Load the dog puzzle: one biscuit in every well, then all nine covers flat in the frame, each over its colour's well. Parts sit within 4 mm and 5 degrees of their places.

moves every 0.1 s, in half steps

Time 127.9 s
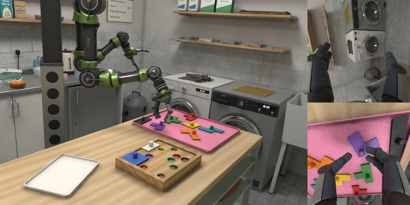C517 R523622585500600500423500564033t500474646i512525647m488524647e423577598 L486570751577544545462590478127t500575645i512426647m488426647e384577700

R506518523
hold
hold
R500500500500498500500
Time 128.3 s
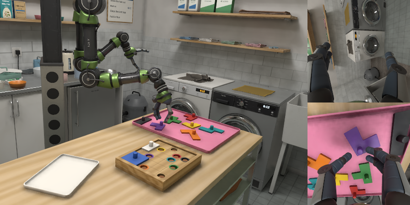C517 R523624587500600500422500563033t500474646i512525647m488524647e424577598 L486570751577544545462590478127t500575645i512426647m488426647e384577700

R498500499
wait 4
R498500499
hold
hold
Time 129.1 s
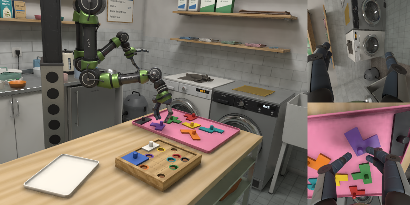C517 R523624587500600500422500562033t500474646i512525647m488524647e424577598 L486570751577544545462590478127t500575645i512426647m488426647e384577700

R498516499t500505500i500494500m500494500
R498532499
R498536499t500505500i500494500m500494500
R498528499t500505500i500494500m500494500
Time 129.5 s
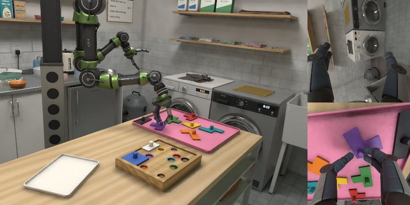C517 R523629587500600500422500562022t500479646i512519647m488518647e423577598 L486570751577544545462590478127t500575645i512426647m488426647e384577700

R498516499501500498500t500505500i500494500m500494500
Rt500505500i500494500m500494500
Rt500505500i500494500m500494500
Rt500505500i500494500m500494500
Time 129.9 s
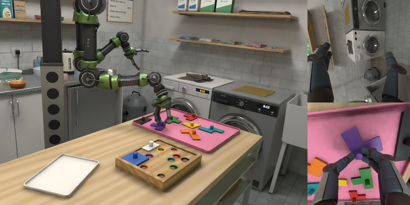C517 R523630587500600500422500563011t500484646i512513647m488513647e423577598 L486570751577544545462590478127t500575645i512426647m488426647e384577700

Rt500501500i500497500m500499500
Rt500509496i500493497m500493497
Rt500517492i500487494m500487494
Rt500523488i500482491m500482491
Rt500521489
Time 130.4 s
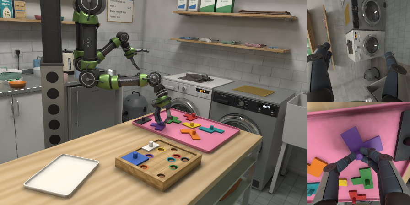C517 R523630587500600500422500563006t500487645i512510647m488511646e423577598 L486570751577544545462590478127t500575645i512426647m488426647e384577700

R497496501t500521489
R497486501
R498472496500502500500
R497446483500510500500
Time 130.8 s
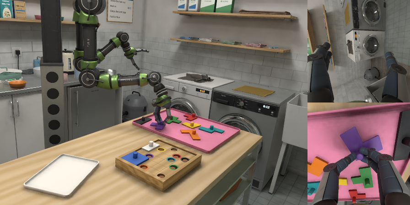C517 R523629587500600500422500563005t500488644i512510647m488510646e423577598 L486570751577544545462590478127t500575645i512426647m488426647e384577700

R494422462500524500500
R487414428502544501500
R480422394502564501500
R473444365503582502500
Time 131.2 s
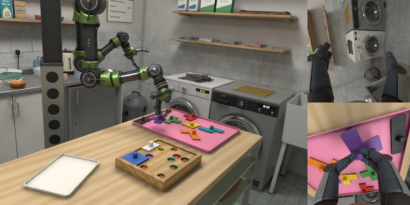C517 R522618581500600501432500573005t500488644i512510647m488510646e426577598 L486570751577544545462590478127t500575645i512426647m488426647e384577700

R471468347503594502500
R469486336502600504500
R470494332501600503500
R468498330501600503500
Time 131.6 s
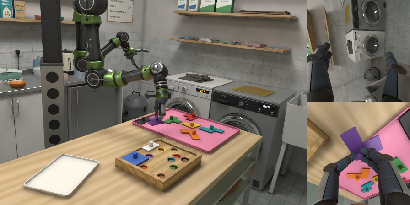C517 R518613554500600503480497598005t500488644i512510647m488510646e434576595 L486570751577544545462590478127t500575645i512426647m488426647e384577700

R468498330502598501500
R467498329500596500500
R467498329500594500500
R467498332500592500500
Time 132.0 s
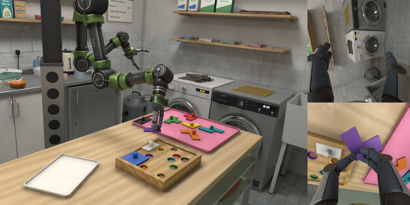C517 R514613528502600504531495595005t500488644i512510647m488510646e445574586 L486570751577544545462590478127t500575645i512426647m488426647e384577700

R468498335500588500500
R469498343501582498500
R470496356501574498500t500520491i500482492
R473496380501560498500
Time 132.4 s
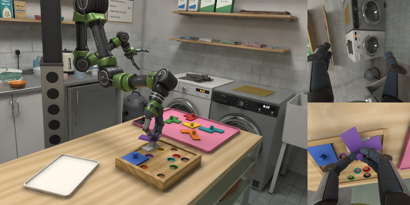C517 R510614506504600504566494575005t500488644i512510647m488510646e456568571 L486570751577544545462590478127t500575645i512426647m488426647e384577700

R478498405500548500500
R483508433500534500500
R489520456500522500500
R493528475498512499500
